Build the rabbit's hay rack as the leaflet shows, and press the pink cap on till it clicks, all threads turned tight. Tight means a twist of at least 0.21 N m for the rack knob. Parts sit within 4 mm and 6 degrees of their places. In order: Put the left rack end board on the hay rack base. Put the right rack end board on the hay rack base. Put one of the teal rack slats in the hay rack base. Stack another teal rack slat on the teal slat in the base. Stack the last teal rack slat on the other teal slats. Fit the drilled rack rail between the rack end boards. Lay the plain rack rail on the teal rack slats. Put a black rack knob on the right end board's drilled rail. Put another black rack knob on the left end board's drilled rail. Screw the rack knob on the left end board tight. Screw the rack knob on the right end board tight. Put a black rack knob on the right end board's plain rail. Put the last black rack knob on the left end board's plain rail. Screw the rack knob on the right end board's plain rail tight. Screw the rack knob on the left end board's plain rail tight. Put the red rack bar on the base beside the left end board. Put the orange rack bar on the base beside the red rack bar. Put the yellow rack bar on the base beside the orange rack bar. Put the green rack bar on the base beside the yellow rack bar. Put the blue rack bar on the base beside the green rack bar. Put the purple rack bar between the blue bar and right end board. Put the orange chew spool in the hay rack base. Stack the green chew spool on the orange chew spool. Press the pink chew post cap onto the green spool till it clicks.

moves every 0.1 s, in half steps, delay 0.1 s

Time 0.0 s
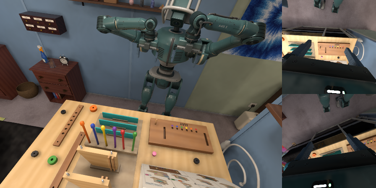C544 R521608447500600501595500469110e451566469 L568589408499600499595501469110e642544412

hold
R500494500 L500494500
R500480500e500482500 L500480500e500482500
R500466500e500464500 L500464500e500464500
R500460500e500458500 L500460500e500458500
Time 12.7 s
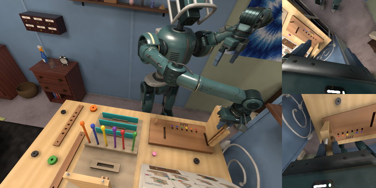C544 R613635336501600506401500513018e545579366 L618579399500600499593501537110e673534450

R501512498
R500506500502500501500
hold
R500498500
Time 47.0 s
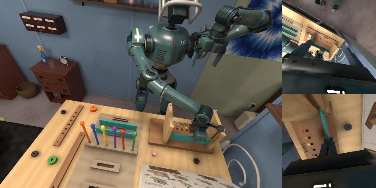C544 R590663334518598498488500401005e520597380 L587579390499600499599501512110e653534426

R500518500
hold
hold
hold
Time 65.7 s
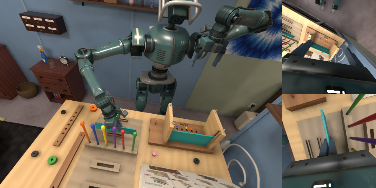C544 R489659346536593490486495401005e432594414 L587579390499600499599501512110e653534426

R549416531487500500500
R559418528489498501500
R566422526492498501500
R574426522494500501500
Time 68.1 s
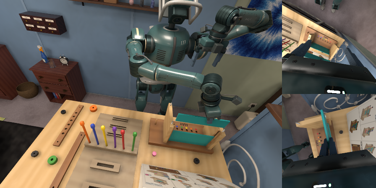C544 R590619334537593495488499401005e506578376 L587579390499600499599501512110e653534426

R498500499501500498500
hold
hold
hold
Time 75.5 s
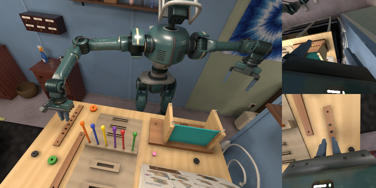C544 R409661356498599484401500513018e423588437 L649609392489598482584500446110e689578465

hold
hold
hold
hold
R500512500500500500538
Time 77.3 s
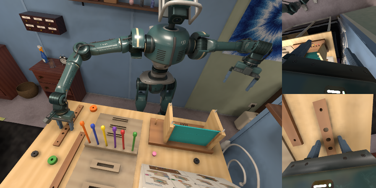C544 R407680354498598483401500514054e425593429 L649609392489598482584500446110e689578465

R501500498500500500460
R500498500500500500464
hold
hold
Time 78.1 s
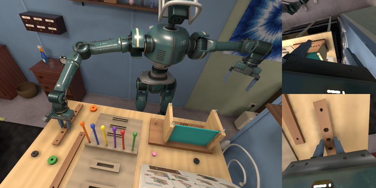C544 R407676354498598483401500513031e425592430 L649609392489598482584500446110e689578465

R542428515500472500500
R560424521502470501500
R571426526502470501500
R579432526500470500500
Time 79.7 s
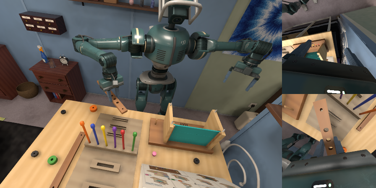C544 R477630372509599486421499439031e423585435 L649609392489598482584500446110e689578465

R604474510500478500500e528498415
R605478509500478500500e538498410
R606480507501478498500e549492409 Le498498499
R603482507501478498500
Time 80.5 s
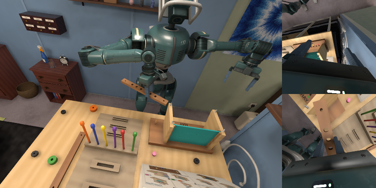C544 R526620376513599491447499415031e445583397 L649609392489598482584500446110e689578465

R606492501500480497500e592484440
R606494501500480500500
R605498499500480500500
R606500497500480497500
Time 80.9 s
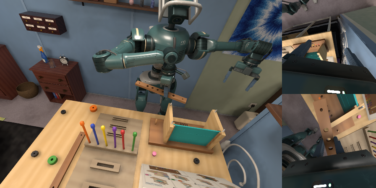C544 R550619376515599493460500408031e466581383 L649609392489598482584500446110e689578465

R605502496500482497500
R605504496498482499500
R605508493498482499500 L500500500
R603510492501482498500
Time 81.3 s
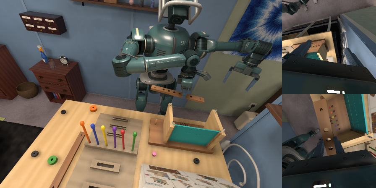C544 R574620375516599496474500403031e488580377 L649609392489598482584500446110e689578465

R595512493501484498500
R585512493498486499500
R561508494498490499500
R535506494498494499500
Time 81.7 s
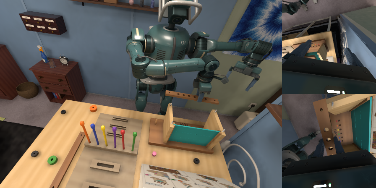C544 R592622374517599498485501401031e509580377 L649609392489598482584500446110e689578465

R514504495
hold
hold
hold
R500498500
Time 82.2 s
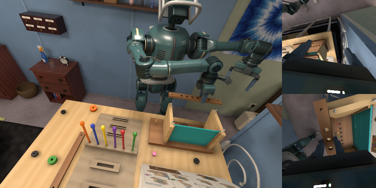C544 R597623373517598498487500401031e513581377 L649609392489598482584500446110e689578465

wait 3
R499502492
R498504480502500501500
R494506472
R492506468500498503500
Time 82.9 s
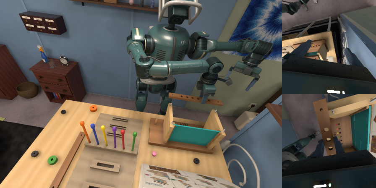C544 R597623371517599498487501401031e513581377 L649609392489598482584500446110e689578465

R493506467
R495508473
R498512486500500503500
R499514494
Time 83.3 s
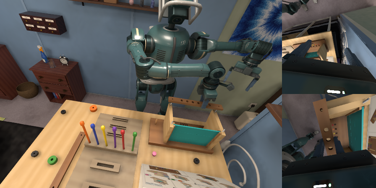C544 R595625365516599499488501401031e513581377 L649609392489598482584500446110e689578465

R500514500500500503500
R500512500500500503500
R500508500
hold
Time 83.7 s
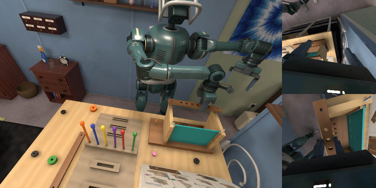C544 R595628364514599499488501401031e514583377 L649609392489598482584500446110e689578465

hold
hold
R500502500500500497500
R500506500499500494500
R500512500
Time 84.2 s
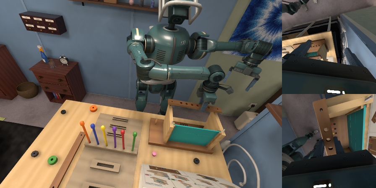C544 R595628364514599499488501401031e514583377 L649609392489598482584500446110e689578465

R500518500500500497500
R500520500
R500516500
R500516500
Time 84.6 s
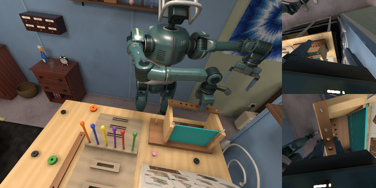C544 R595631364517599499488501401031e513585377 L649609392489598482584500446110e689578465

hold
hold
R500512500
R498508499
R498506499
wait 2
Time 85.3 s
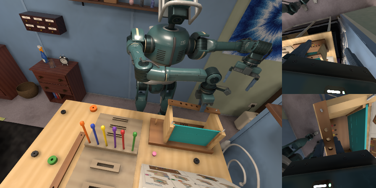C544 R595631364517598499488501401031e512585377 L649609392489598482584500446110e689578465

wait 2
R500506500
hold
R499506502502502501500
hold
R497506500
hold
R497506500
R497506500
R496506499
R496506499500498503500
R498506499
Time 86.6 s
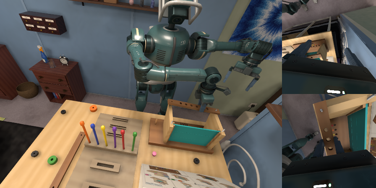C544 R595631364517598499488501401031e512585377 L649609392489598482584500446110e689578465

hold
R501506498
hold
R500508500
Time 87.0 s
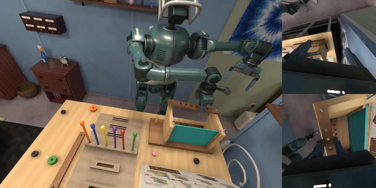C544 R595631364517599499489501401031e512585377 L649609392489598482584500446110e689578465

R500512500
R500516500
hold
R500516500502500501500
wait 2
R499512502
R499508502
R498506499
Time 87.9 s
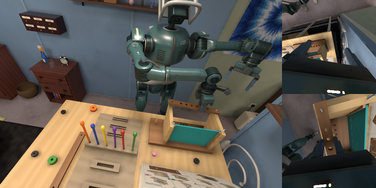C544 R595631364517599499488501401031e513585377 L649609392489598482584500446110e689578465

R497506498502498501500
R498506499
hold
R501506498
R502506501
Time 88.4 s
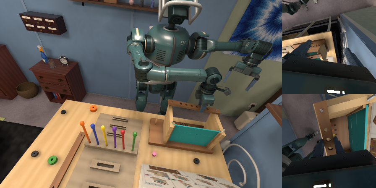C544 R595631364517599499489501401031e512585377 L649609392489598482584500446110e689578465

R502506501500502500500
hold
R500506503500502500500
hold
R499506502502502501500
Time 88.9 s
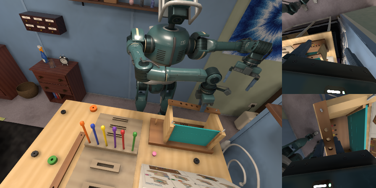C544 R596631364517598499488501401031e513585377 L649609392489598482584500446110e689578465

R499506502502502501500
R496506502
hold
R497506500
R497506500
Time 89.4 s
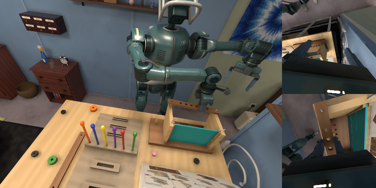C544 R595631364517598499487501401031e512585377 L649609392489598482584500446110e689578465

R496506499
R496506499502498501500
hold
R498506499
R498506499500498500500
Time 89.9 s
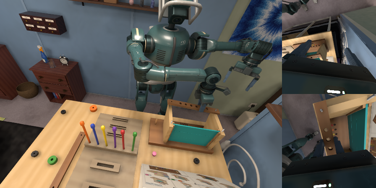C544 R595631364517598499488501401031e512585377 L649609392489598482584500446110e689578465

R501506498
hold
R501506498
R501506498
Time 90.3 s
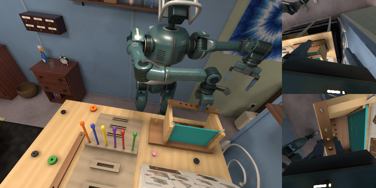C544 R595631364517598499489501401031e512585377 L649609392489598482584500446110e689578465

R502508501502502501500
R502512501
R500514500
R500516500
hold
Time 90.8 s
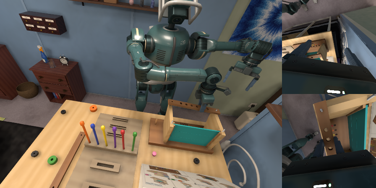C544 R595631364517598499488501401031e512585377 L649609392489598482584500446110e689578465

hold
R498512499
R498508499
R498506499500498503500
R497506498500496503500
hold
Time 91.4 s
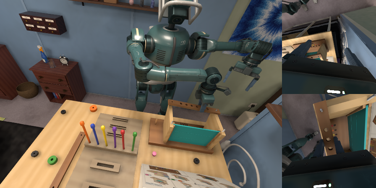C544 R595631364517599499489501401031e512585377 L649609392489598482584500446110e689578465

R501506498
hold
R500506500500500500500
R502506501
R502506501500502500500
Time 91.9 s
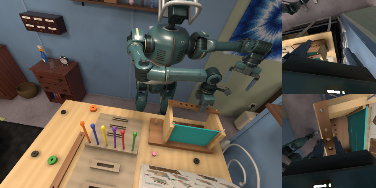C544 R595631364517599499490501401031e513585377 L649609392489598482584500446110e689578465

R502506501
R502506501500502500500
R502506501500504500500
R500506503
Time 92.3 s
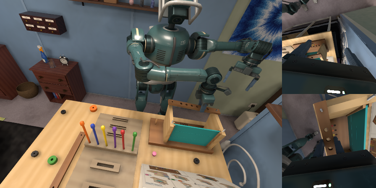C544 R596631364517599499488501401031e513585377 L649609392489598482584500446110e689578465

hold
R499506502502502501500
hold
R496506502
R496506502500502500500
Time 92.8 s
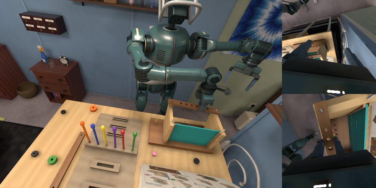C544 R596631364517598499487501401031e513585377 L649609392489598482584500446110e689578465

hold
R497506500
R496506499502500501500
R496506499
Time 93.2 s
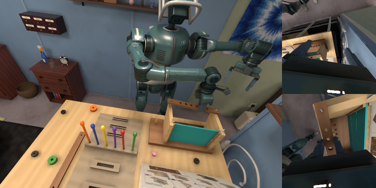C544 R595631365517598498487501401031e512585377 L649609392489598482584500446110e689578465

R496506499
R496506499502498501500
hold
hold
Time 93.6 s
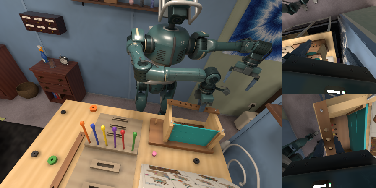C544 R595631364517598499488501401031e511585377 L649609392489598482584500446110e689578465

R498506499499498502500
hold
R500506497502498501500
R500506497502498501500
